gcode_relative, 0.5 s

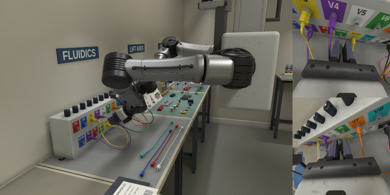R 588 -23 187, 82 24 -52, 0 -91 -42, 13. L 590 71 111, 82 1 -57, 1 -100 0, 13. Base. Camera 52 976 494, 35 -90 -25, -93 -36 -2

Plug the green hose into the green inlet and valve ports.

T1 G91 G1 X32.9 Y8.5 Z-28.8 A0.0 B-0.1 C0.3 S0.2
T2 G91 G1 X32.5 Y0.5 Z-29.3 A-0.1 B0.0 C-0.2 S0.2
